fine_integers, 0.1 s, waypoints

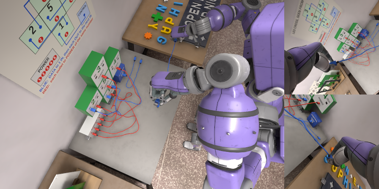R 445 -341 248, 3 -32 -95, 100 8 0, 1, tips 15 37 124, 16 61 125, 6 45 63, -10 43 55. L 447 190 606, 11 39 -92, -96 27 0, 0, tips 14 -38 124, 16 -60 125, 7 -45 63, -11 -43 55. Base. Camera 445 364 1094, 11 -34 -93, -96 -28 -1
44454,-34113,24798,19560,21164,-3241,75,1511,3717,12413,1577,6089,12524,645,4493,6251,-995,4322,5529,44737,18951,60560,-16797,22280,3545,0,1415,-3776,12364,1561,-5972,12510,663,-4458,6271,-1070,-4280,5546,0,0,0

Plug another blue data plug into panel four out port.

44435,-34593,24733,19470,21010,-3437,0,1806,6124,11414,2036,3690,11520,639,4498,6279,-993,4325,5522,44757,19217,60522,-16753,22261,3520,0,1597,-4750,12045,1749,-4930,12137,657,-4465,6273,-1071,-4235,5574,27,13,2
